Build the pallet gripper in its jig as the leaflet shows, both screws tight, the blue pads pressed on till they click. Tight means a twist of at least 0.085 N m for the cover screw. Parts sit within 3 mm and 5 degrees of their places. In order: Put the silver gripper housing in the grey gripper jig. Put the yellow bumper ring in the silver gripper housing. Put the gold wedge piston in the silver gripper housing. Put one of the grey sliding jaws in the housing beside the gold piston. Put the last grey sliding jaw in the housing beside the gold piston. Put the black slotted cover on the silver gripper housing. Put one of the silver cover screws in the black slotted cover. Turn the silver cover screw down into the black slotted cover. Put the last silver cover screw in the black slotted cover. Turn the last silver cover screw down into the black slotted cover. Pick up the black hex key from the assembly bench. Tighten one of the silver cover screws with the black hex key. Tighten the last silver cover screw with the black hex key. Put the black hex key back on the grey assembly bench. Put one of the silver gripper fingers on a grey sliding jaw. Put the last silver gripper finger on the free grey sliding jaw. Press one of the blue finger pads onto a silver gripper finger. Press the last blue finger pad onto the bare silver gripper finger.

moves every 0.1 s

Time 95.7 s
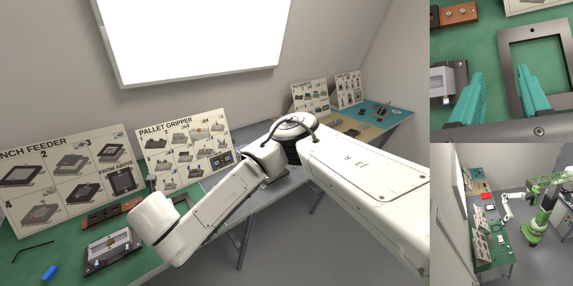C536 R458619321471582549586499551040e551546324 E464536

R554500520501500501500
R554500520
R553500519
R553499519
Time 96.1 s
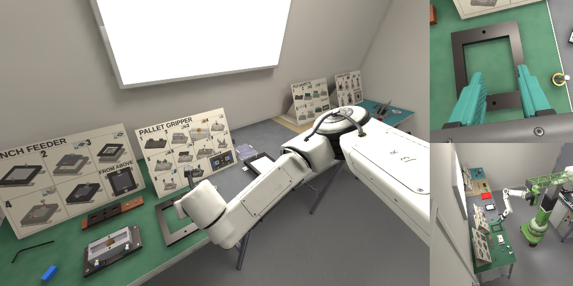C536 R481619330470581550586500551040e575542323 E464536

R550500519501501500500
R543503516
R534507512
R521511507
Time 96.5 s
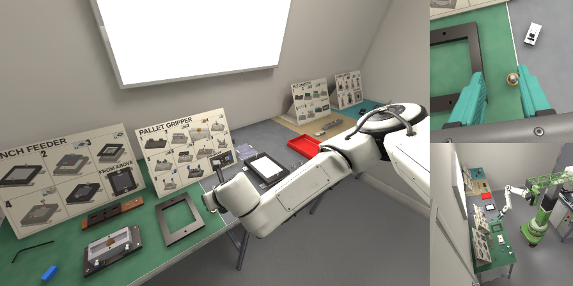C536 R500620337471581551586500550040e594539318 E464536

R509513503
R501509500
hold
hold
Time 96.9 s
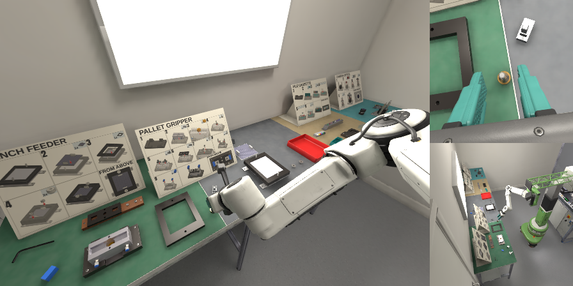C536 R502624338471581551586500550040e596542317 E464536

R497506505
R493514510
R493519509
R496519505
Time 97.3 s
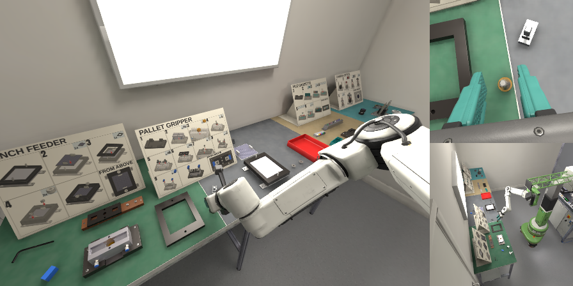C536 R500629340471581551587500550040e593545318 E464536

R499516503
R499511501
R500506500
R500502499
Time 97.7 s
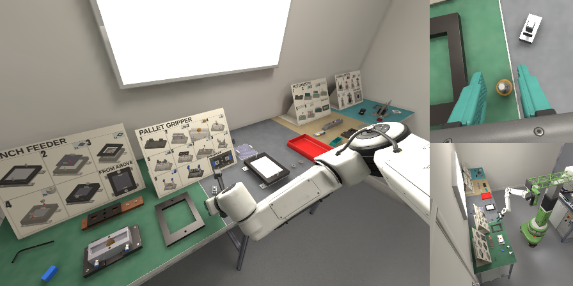C536 R499634341471581551587499550040e592549317 E464536

hold
R500499500500500500460
hold
hold
hold
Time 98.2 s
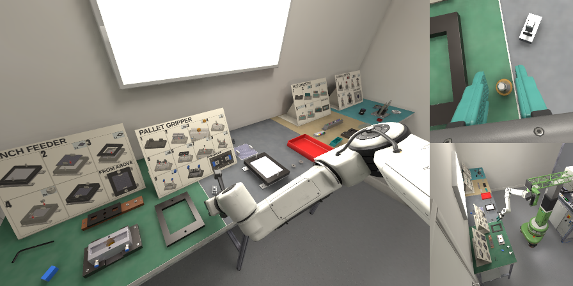C536 R499634341471581551587499550031e592549317 E464536

hold
hold
hold
hold
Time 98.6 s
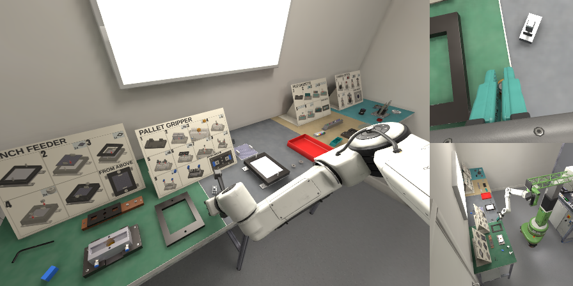C536 R499634341471581551587499550009e592549317 E464536

hold
hold
R500485500
R499470500
R497458499500499500500
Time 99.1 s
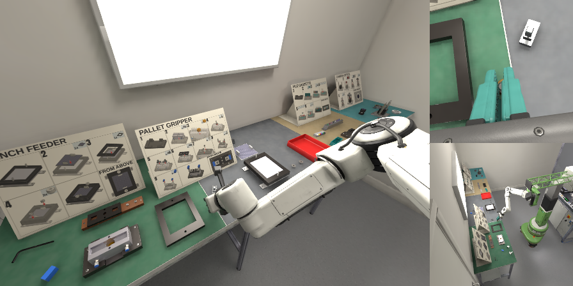C536 R499628341471581551586500550009e593545318 E464536

R493454497500498500500
R480461491500494500500
R465473485500490500500
R453486480500487500500
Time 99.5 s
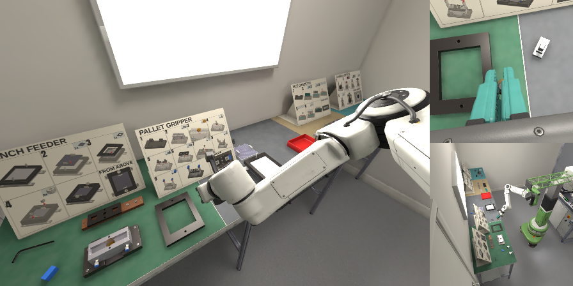C536 R491613338467581548582500557009e588532321 E464536

R448494478500486500500
R446499477500485501500
R445500477500485501500
R446500476500485500500
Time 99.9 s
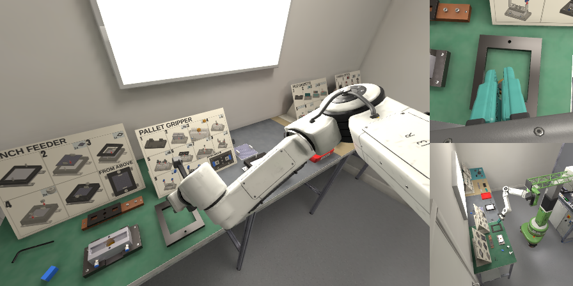C536 R468611328457581540568500573009e570532325 E464536

R445499476500485500500
R446499476500485500500
R446499476500485500500
R446499476500484501500
